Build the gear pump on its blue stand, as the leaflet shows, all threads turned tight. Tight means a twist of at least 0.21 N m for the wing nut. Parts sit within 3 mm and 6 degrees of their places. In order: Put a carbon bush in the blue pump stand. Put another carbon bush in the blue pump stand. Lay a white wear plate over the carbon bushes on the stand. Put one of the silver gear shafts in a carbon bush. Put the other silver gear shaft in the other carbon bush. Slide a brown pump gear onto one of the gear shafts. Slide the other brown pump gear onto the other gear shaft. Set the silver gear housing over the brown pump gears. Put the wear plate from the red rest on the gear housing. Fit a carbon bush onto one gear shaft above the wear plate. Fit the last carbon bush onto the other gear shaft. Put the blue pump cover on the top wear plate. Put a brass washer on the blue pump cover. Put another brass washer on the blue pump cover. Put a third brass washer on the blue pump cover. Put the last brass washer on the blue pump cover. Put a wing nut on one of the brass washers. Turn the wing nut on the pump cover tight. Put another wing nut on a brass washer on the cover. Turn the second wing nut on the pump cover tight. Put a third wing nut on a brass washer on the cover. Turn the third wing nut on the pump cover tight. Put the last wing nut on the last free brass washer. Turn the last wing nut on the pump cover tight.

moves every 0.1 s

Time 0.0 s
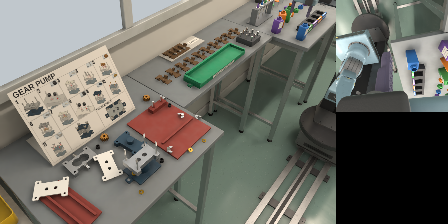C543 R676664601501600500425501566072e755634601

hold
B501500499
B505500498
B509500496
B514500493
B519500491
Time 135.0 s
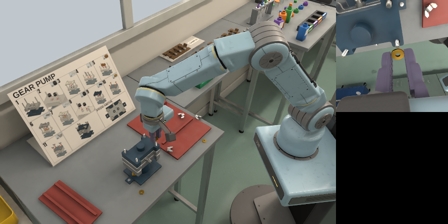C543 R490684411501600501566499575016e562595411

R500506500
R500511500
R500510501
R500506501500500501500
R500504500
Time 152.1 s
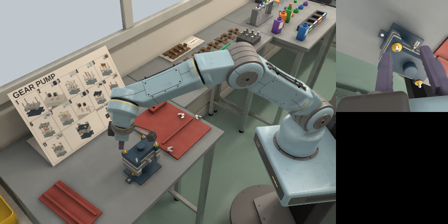C543 R464683403485599508491490599036e549608410

R500500500509445497500
R500500499509445496500
R500500500509446496500
R500500500509446496500
R500500500509446496500
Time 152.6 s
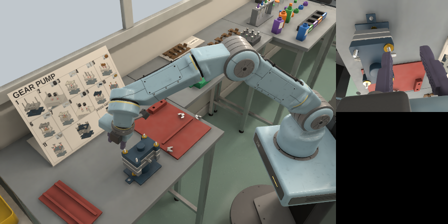C543 R464682402485598508410483540036e547607418

R500500500509446496500
R501500500509457498500
R503499499508477500500
R506498497509489503500
R508497496511492505500
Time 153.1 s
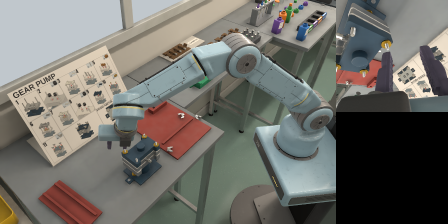C543 R465682402480597516403483483036e548606419

R509495496513492506500e516488479
R510496496514491506500
R510497495515490506500
R510498495515491506500
R509498495515490507500
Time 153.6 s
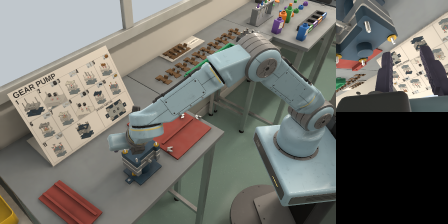C543 R470680399465586536410480461036e557600408

R509498495514490507500
R510499495514490506500
R510500494515490506500
R509501494515491506500
R509503494515490506500
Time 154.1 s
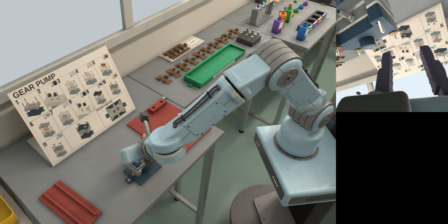C543 R475680396448569550422484440036e565598396

R509505494514490506500
R510507494514490507500
R510511494515491507500
R510516493515490506500
R509525493514491506500
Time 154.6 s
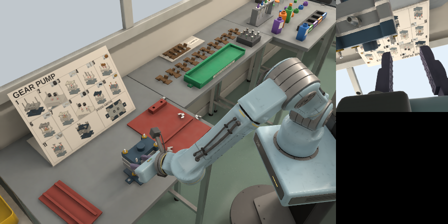C543 R481686392431548554436495423036e571602382

R508536495512492505500
R505546496509494504500
R503551498505497502500
R501545499
R500534500
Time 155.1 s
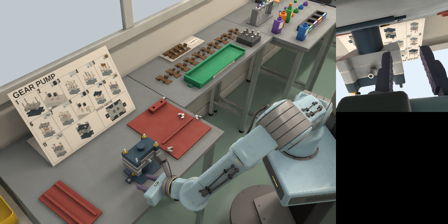C543 R483710391425539554442501418036e568621367

R500520500
R501508501
hold
R500500500
hold
R495501503
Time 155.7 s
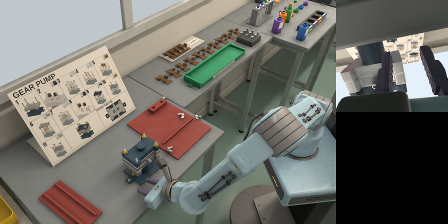C543 R483713391425539554442501418036e566625366

R488501509
R481502515
R477503518
R478503517
R483503513
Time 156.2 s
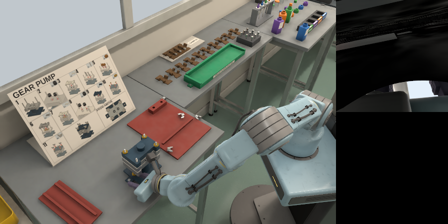C543 R473714399425539554442501419036e559628370

R490503508
R496504504
R500504501
R501503499
R503502497
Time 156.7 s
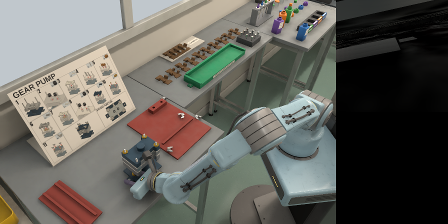C543 R471716401425539554442501419036e557630371

R507502493
R511502490
R512502490
R512502490
R512502490
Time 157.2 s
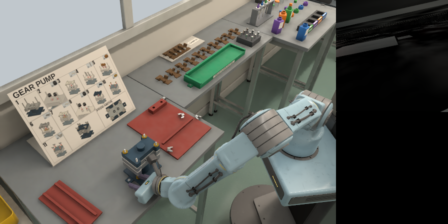C543 R475716397425538554442501419036e560629369

R510499492
R506495496499501498500
R505492499496502495490
R507493501493504492500
R510496501492505489500
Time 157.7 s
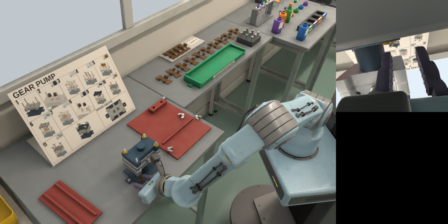C543 R479714395429546554440500420026e562622371

R511497501491505488500
R509497501492504489500
R507497500494503492500
R504499499496502495500
R502500500
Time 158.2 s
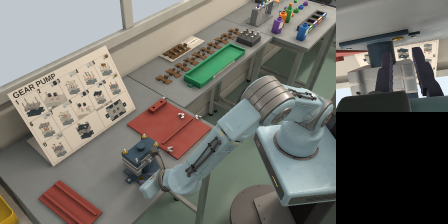C543 R484712395442564551434501425026e560614381

hold
hold
R496504504
R491508508
R490509509
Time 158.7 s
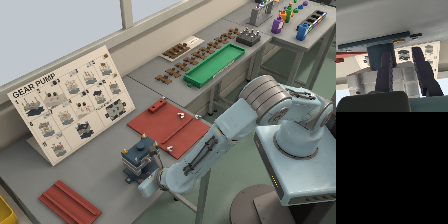C543 R482714397443564551434501425026e559615382

R492509507
R494506504
R495504503
hold
hold
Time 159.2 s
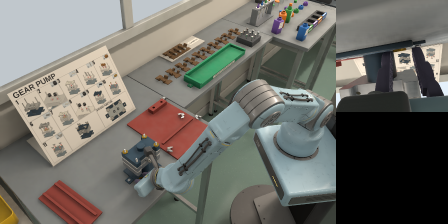C543 R479717399443564551434501425026e556618382

R500500500500500500474
hold
hold
hold
hold
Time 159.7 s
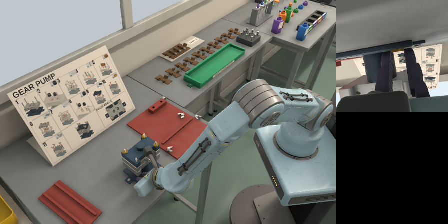C543 R479717399443564551434501425017e556618382

hold
hold
hold
R506497494
R513492489
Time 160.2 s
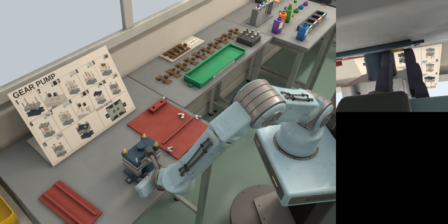C543 R481716397443564551434501425016e557617382

R518482484
R518473483
R511462487
R502454493
R497449497
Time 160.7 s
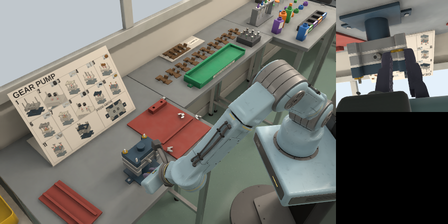C543 R486697391443564551434501425016e566605384

R495451500
R488460506
R481474513
R478488515
R483499513
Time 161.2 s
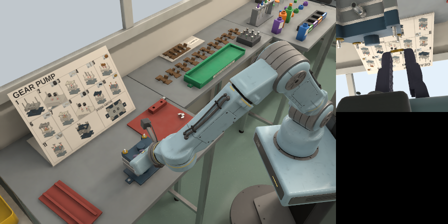C543 R478682396443564551434501425016e568598393

R491502508
R497501503
hold
hold
R500506500
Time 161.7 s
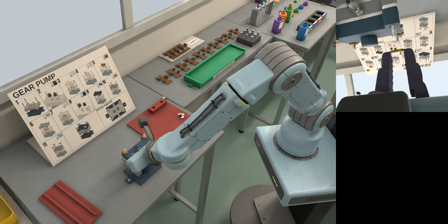C543 R477682397443564551434501425016e567599394

R500511500
R499510500500500499500
R500506500
R500504500
R500504500
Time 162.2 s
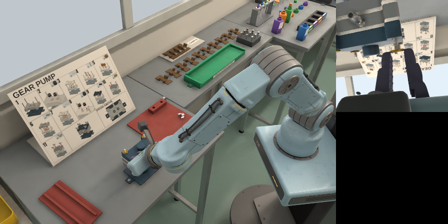C543 R477687397444565551434502425016e565601393

R500507500
R500509500
R500508500
R500505500
hold
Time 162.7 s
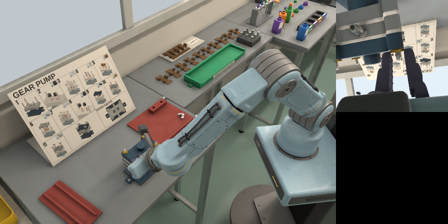C543 R477690397443565551434501425016e564602391

R500501500
hold
hold
R500501500500500500510
R500501500500500500507
hold
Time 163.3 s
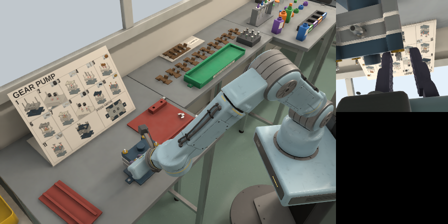C543 R477690397443565551434501425023e564602391

hold
R500498501
R501494502
R502483504500501500500
R503469506500504500500
R505466512500508500500
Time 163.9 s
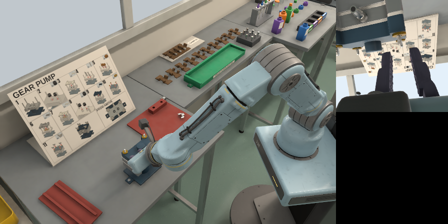C543 R478683399445565553432501427023e566599394

R509473520500514500500
R511484525500517500518
R512494526501518500500
R512502526501519500500
R511507525501519500500
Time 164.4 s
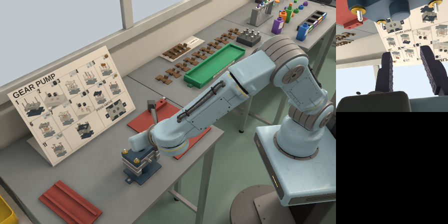C543 R484675412463564567413502450042e568596397

R512509526501518500500
R512511526501518500500
R512512525501518499500
R512513525501518500500
R512514524501518500500
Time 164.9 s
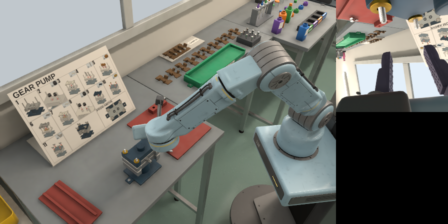C543 R491681425488563577402502483041e562600397

R512515524501518500500
R512514524500518500500
R513514524500518500500
R512514524501518500500
R512515524501518499500
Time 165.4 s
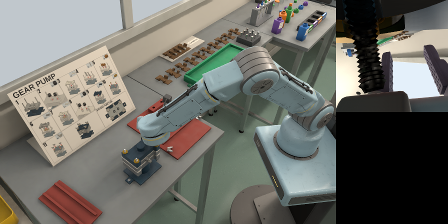C543 R498689438515562577402502517041e554606400

R512514524501518500500
R512514523501518500500
R512514523500518500500
R512514522500518500500
R512514523501518500500
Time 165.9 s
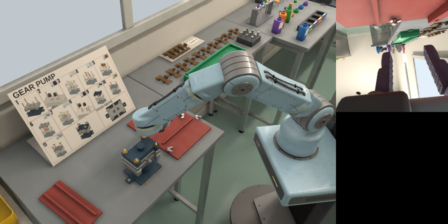C543 R505697451540561568413502550041e546613407

R512514523501518500500
R512514523500518500500
R512514522500518500500
R511514522501518500500
R510514521501517500500
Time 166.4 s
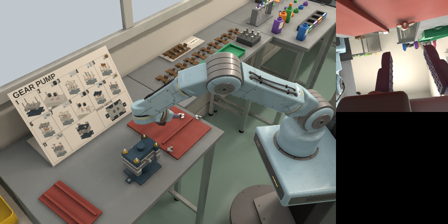C543 R512705463561560552435501576041e539620417

R510512518500515500500
R507509514500512500500
R504505509501507500500
hold
hold
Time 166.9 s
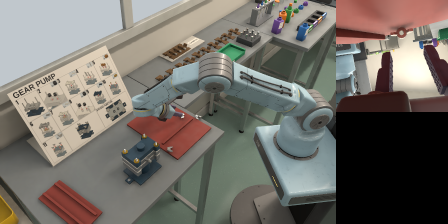C543 R515709470570559540450500587041e535624424

hold
hold
R503507501499500500500
R506513503
R506515504
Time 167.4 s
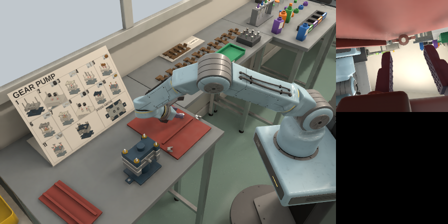C543 R517712470570560540450500587041e535625424

R506513503
R505511503
R503508502
hold
hold
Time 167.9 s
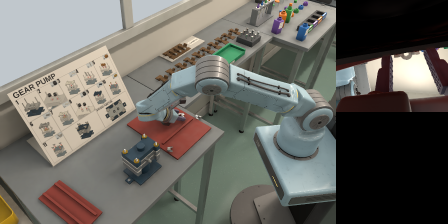C543 R518717471570560540450501587041e533627425

R500500500500500500460
hold
hold
hold
hold
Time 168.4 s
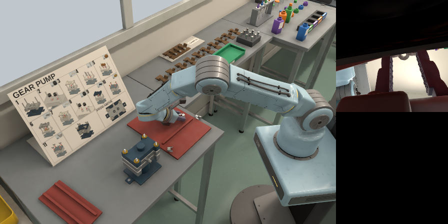C543 R518717471570560540450501587031e533627425

hold
hold
hold
R498490498499500501500
R495480494497499503500
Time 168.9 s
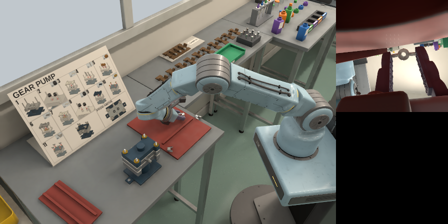C543 R518714471569561539450501586030e534626425

R490477485493498508500
R484480476490498511500
R481482473489498513500
R480483472488497514500
R481483472488497514500
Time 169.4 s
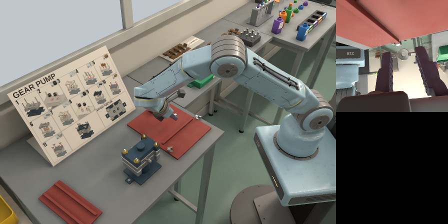C543 R508703458551581529445505583030e543611426

R481483472488497514500
R481484472488497514500
R480483472488498514500
R480483472488498514500
R480483472488497514500
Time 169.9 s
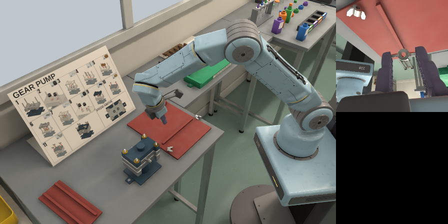C543 R497694442526596511439507579030e551601428

R481482471487497514500
R480482471487497514500
R480482471488497514500
R481482472488497514500
R480481472488497514500
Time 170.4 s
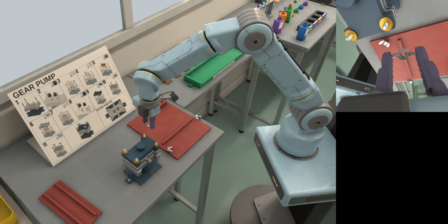C543 R486685427500599490432507573030e558594431

R480481472488498514500
R480483471488498514500
R481485472488497514500
R481487471487497515500
R481490472488497514500
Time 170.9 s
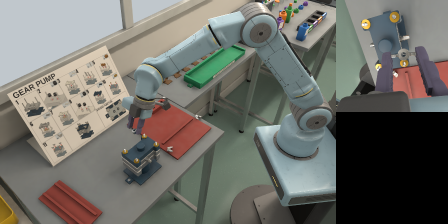C543 R475676411474591467427504568030e561592435

R481498472488497514500
R482508473489497513500
R488516483492498509500
R495520492496500504500
R499514498
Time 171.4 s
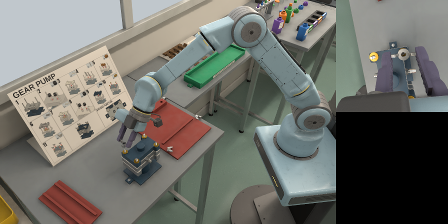C543 R468682402462580454424501565030e556596441

hold
hold
hold
hold
R500502500499499499500
R499503500497498498500
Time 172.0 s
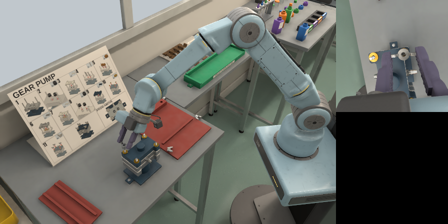C543 R468683402463580453424502565030e555597442

R499504500497498497500
R500504499498499497500
R501504499
R500505500
R500505501e498503498
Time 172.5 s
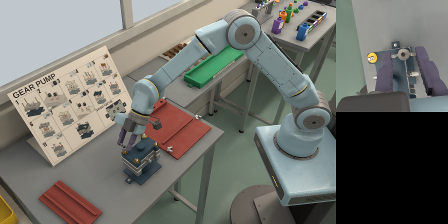C543 R468685401466580451423506564030e553599443

R500505500e498503498
R500506500e497503500
R500506500e497502501
Re498502501
hold
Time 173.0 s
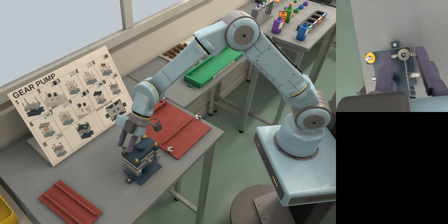C543 R468687402466580451423506564031e552600443

hold
hold
R499502500500500500510
R499502500500500500507
hold
hold
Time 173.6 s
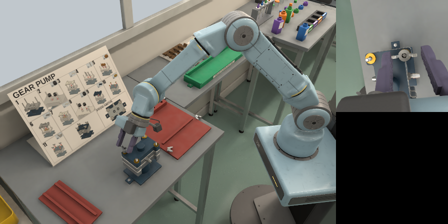C543 R468688401466580450423506563038e552601443

R500498500503501497500
R501494499508503493500
R501490499512504490500
R501489499514504489500
R500493503514504489500
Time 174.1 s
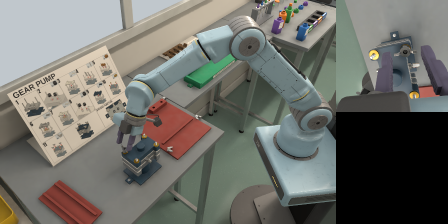C543 R469684401477592468428506569038e553599430

R501498509514505489500
R501501514514505490500
R501502514514504490500
R500502510513504489500
R500503505513504489500
